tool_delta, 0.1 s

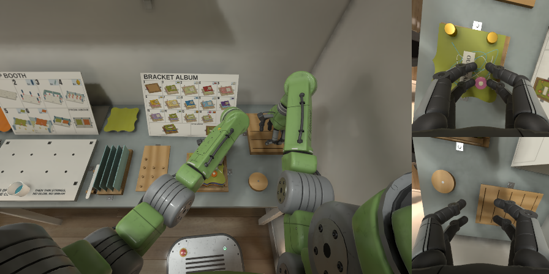R 252 625 415, -9 100 -2, -18 0 98, 50, tips 19 -33 147, 18 33 147, -18 33 147, -18 -33 147. L 14 713 355, -30 95 -5, -17 0 99, 14, tips 18 16 145, 18 -14 144, -18 -17 146, -18 20 146. Base. Head -5 57. Camera 785, 0 84 54, 100 0 0

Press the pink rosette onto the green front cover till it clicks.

R500501500500500500499t500500500i500500500m500500500r500500500 L500501498500500500499t500500500i500501500m500509497r500493498 B500500500
